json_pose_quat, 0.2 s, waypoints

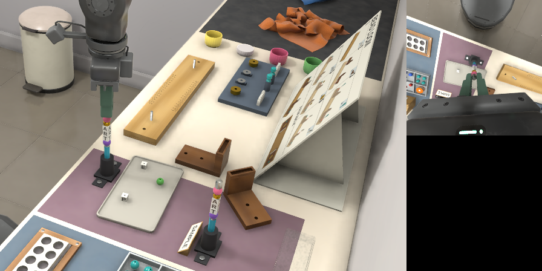R 522 -10 986, 0 0 -100, -33 95 0, 11. Camera 849 -772 1571, -14 78 -61, 96 26 11
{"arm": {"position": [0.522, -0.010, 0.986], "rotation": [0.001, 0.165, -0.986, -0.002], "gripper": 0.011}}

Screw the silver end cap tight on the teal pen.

{"arm": {"rotation": [0.001, 0.164, -0.986, -0.001], "gripper": 0.021}}
